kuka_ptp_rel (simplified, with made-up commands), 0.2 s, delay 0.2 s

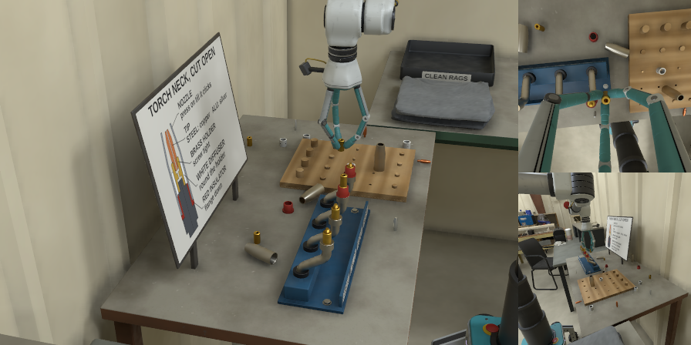R joints 85 14 -101 102 83 -82 -141, 504 67 187, -1 -4 -100, -64 -77 4, 10, tips 0 -9 199, 10 6 199, -10 7 199. Torso joints 501. Base. Camera 394 1449 869, 18 -86 -48, -98 -20 -2

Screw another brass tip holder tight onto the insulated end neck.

PTP_REL {A1 -0.08, A2 -0.07, A3 0.01, A4 0.15, A5 -0.10, A6 -0.03, A7 0.23}
GRIP(0.0)
